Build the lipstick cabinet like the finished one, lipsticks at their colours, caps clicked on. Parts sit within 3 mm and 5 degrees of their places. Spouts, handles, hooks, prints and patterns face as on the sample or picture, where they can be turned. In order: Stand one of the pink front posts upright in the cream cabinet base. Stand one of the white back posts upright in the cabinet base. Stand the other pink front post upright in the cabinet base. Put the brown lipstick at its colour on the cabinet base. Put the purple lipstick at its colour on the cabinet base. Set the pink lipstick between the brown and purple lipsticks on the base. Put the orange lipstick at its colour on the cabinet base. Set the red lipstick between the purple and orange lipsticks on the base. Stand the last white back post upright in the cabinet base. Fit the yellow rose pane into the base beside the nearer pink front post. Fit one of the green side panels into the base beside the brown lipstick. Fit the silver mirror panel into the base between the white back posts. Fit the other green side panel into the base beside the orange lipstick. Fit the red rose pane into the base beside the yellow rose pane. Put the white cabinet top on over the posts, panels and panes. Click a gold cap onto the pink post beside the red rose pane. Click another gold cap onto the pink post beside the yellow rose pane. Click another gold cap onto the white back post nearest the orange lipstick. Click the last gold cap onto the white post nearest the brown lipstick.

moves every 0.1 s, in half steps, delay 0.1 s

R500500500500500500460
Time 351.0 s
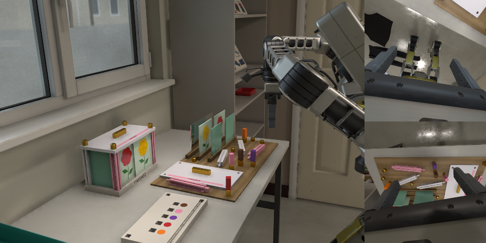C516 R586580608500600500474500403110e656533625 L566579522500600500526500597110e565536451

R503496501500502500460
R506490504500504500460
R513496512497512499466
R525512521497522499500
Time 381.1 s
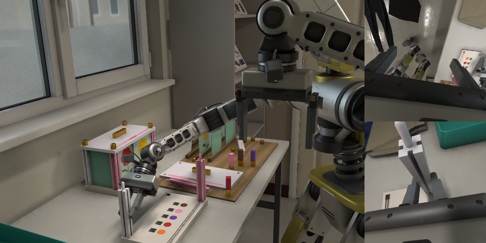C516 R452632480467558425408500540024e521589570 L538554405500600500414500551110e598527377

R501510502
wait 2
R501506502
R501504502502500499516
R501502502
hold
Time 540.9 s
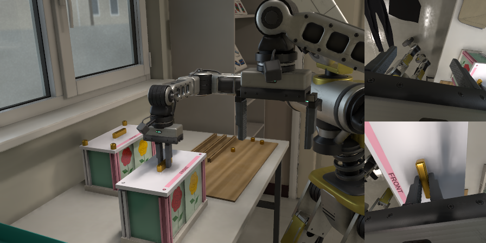C516 R481607504500600500408500540016e513555569 L538554405500600500414501551110e598528377

R502510499
hold
hold
R499500503
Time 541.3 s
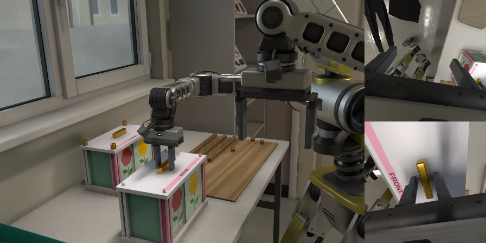C516 R481608504500600500408500540034e513555569 L538554405500600500414500551110e598528377

R501488502
R500474500
R499454498
R501444502
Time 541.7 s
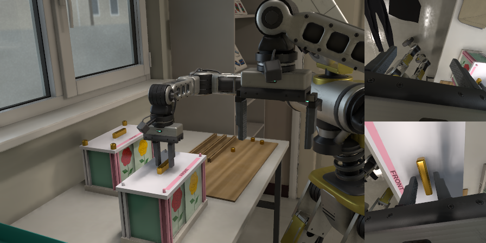C516 R481602504500600500408500540034e513553569 L538554405500600500414500551110e598528377

R507454514
R516472532500500500503
R528492558500498500500
R538508582
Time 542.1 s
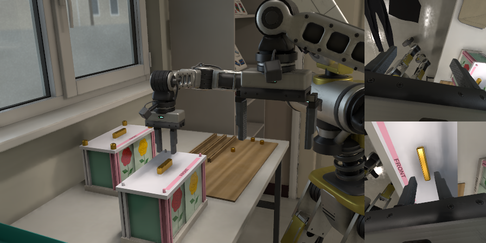C516 R484595509500600500408500540037e514550572 L538554405500600500414500551110e598528377

R544520592500498500500
R545524594500496500500
R545526594
R546526596501498497500
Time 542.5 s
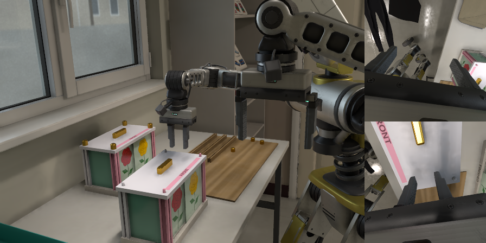C516 R494600532499600500407499538037e526554597 L538554405500600500414500551110e598528377

R548526595501496497500
R547526594
R545528594500498500500
R546528596500496500500
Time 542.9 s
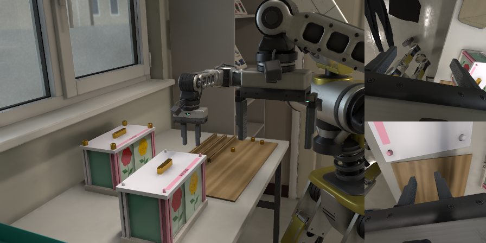C516 R505606553499600500407500536037e544557614 L538554405500600500414500551110e598528377

R546528596
R545528594502498499500
R545530594502498499500
R545530594499496498500
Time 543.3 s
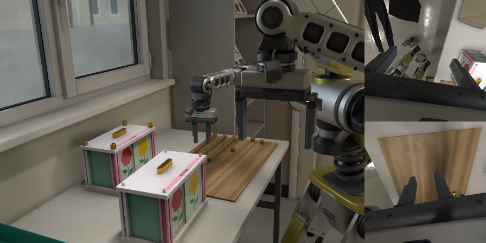C516 R515613573500600500406500534037e567556624 L538554405500600500414500551110e598528377

R545530594e603496520
R544530592502498499500e600496510
R544530592e592496502
R545532594500496500500
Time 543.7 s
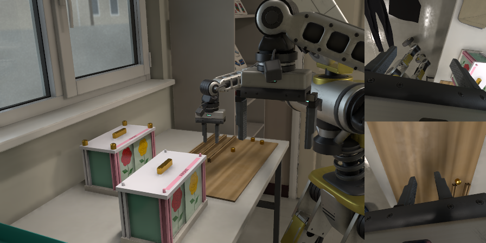C516 R525619594500600500405500532037e589555626 L538554405500600500414500551110e598528377

R543532595500496500500
R545534594
R544534592502496499500e562496488
R544534592e551500488
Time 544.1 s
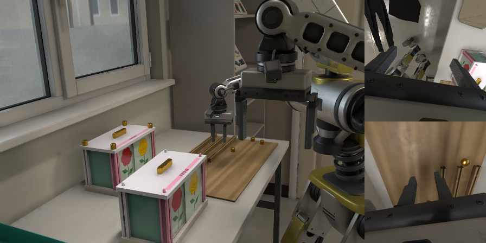C516 R535627614500600500404500529037e604553624 L538554405500600500414500551110e598528377

R543534593500496500500e543500489
R544534592e533500490
R544534592500498500500e521504492
R544536590502496499500e511504496
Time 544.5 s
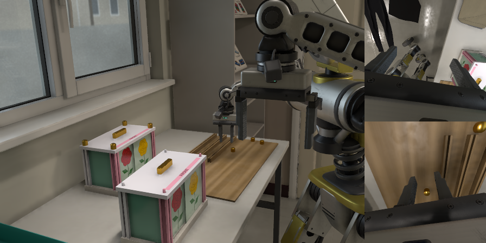C516 R545634635500600499404500527037e611554622 L538554405500600500414500551110e598528377

R539538584e506512498 Le498500501
R532538571e501518502
R522534547500498500500e497512503
R511524524
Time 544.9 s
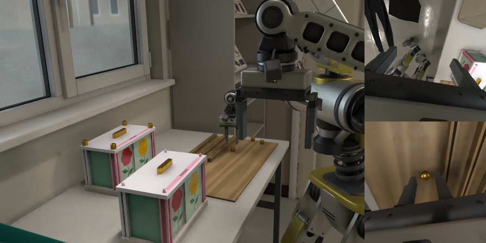C516 R553643650500600500403500525037e611557622 L538554405500600500414500551110e598528377

R503512508
hold
hold
hold
R500500500
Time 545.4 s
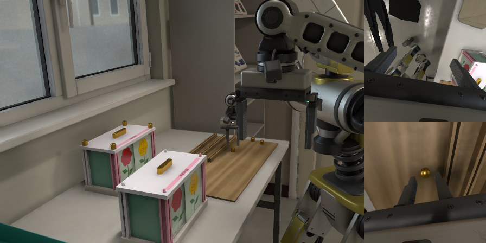C516 R553644651500600500403500525037e611557622 L538554405500600500414500551110e598528377

R500504500
R500510500
R500518500
R500528500
R500530500501500502500
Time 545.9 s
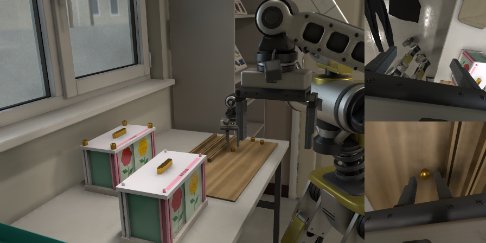C516 R553647651500600500403500525037e609558622 L538554405500600500414500551110e598528377

R500524500
R500514500
hold
hold
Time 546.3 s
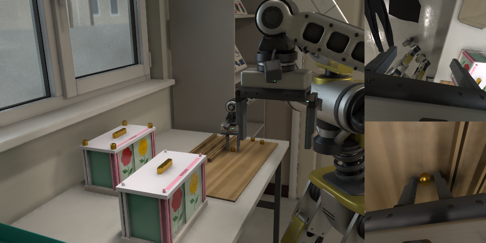C516 R553651651500600500403500525037e608559623 L538554405500600500414500551110e598528377

R500500500500500500463
hold
hold
hold
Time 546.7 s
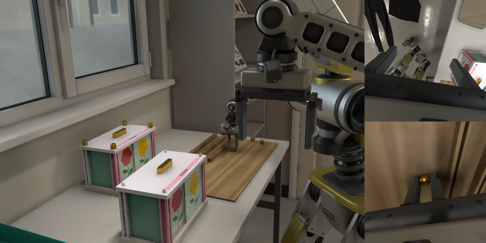C516 R553652651500600500403500525020e608559623 L538554405500600500414500551110e597528377

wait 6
R499488498
R499476496e511496496
R493468488e512492498
R484464474e508486499
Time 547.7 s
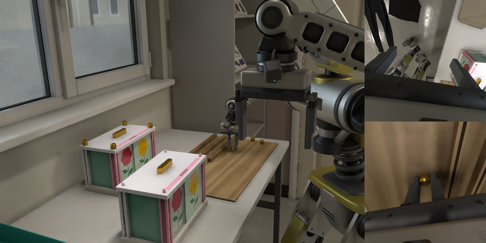C516 R553648650499600500403499525020e610558622 L538554405500600500414500551110e598528377

R475460449499502498500e506488500
R464454430
R457456418500502500500
R453456413500502500500
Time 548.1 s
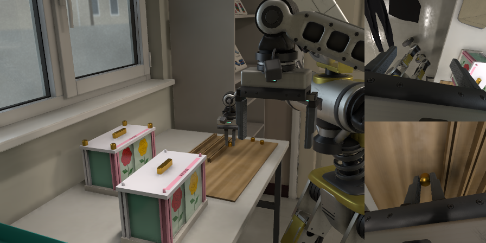C516 R546639638500600500403500526020e610554622 L538554405500600500414500551110e598528377

R453456413500502500500e477500506
R453456413500502500500
R453456413498504501500
R455458412
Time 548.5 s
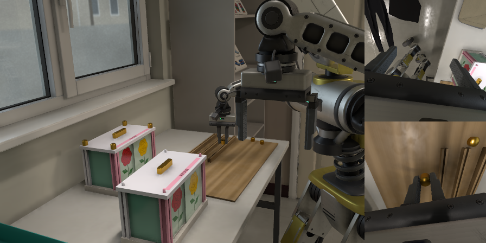C516 R536629619500600501404499528020e604554624 L538554405500600500414501551110e597528377

R455458412
R452458411500502500500
R454458410
R456460410500502500500
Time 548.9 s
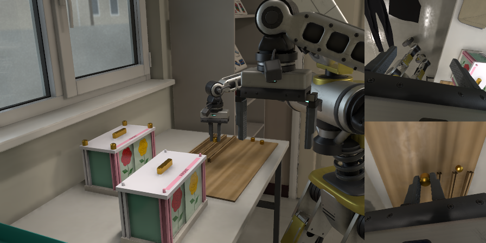C516 R526620600500600501404500530020e590554626 L538554405500600500414500551110e597528377

R456462410500504500500
R457462407
R457464407498502501500
R459464406498502501500
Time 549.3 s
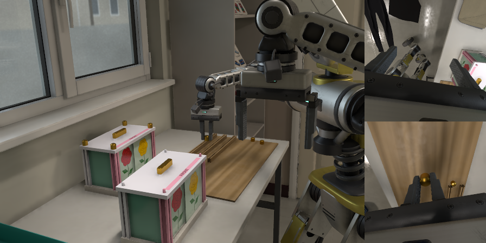C516 R516611579500600501405499531020e569556625 L538554405500600500414501551110e597528377

R461466406
R462468403500504500500e399492456 Le500498500
R464470402
R464470402500502500500
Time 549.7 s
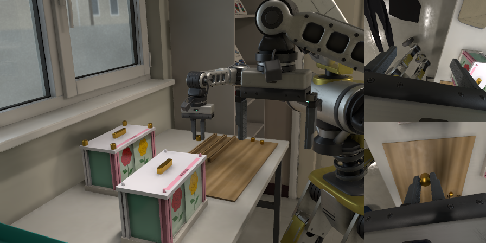C516 R507604559500600501406499534020e546555615 L538554405500600500414501551110e598528377

R468474401498502501500
R467476399498502501500
R469476398500502500500
R471478398500502500500
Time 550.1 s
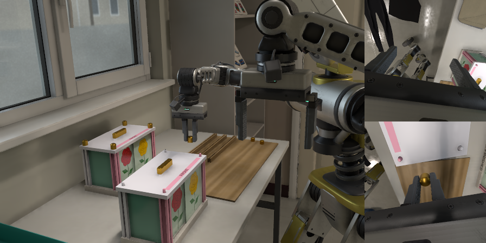C516 R500598537500600501406500535020e528553599 L538554405500600500414501551110e598528377

R473480397498502501500
R473480397498502501500
R473482397498502501500e459478404
R475484396499504503500e467480404
